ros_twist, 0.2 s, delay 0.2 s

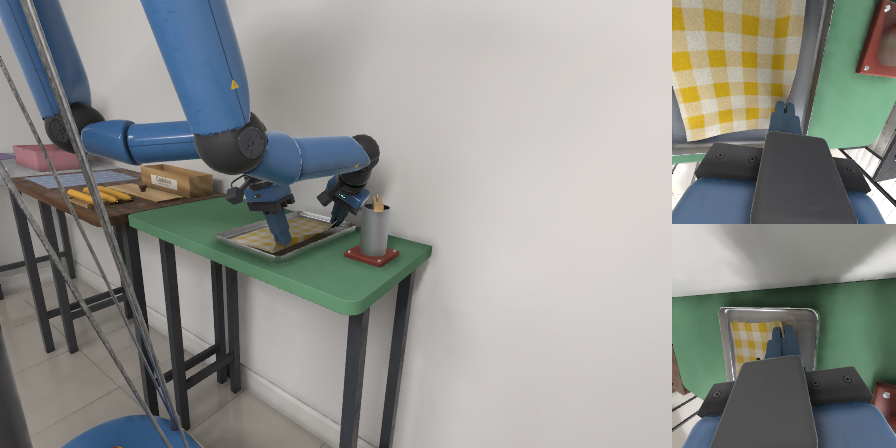R 575 -132 33, 32 47 -82, 22 -88 -42, 5. L 379 -131 30, 23 -21 -95, -4 -98 20, 2. Camera -129 -643 289, 77 56 -30, 60 -80 5

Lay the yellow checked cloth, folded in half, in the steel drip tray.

right_twist: {linear: {x: 0.000, y: 0.000, z: 0.000}, angular: {x: 0.00, y: 0.00, z: 0.00}}
right_gripper: {position: 0.029}
left_twist: {linear: {x: 0.000, y: 0.000, z: 0.000}, angular: {x: 0.00, y: 0.00, z: 0.00}}
left_gripper: {position: 0.028}
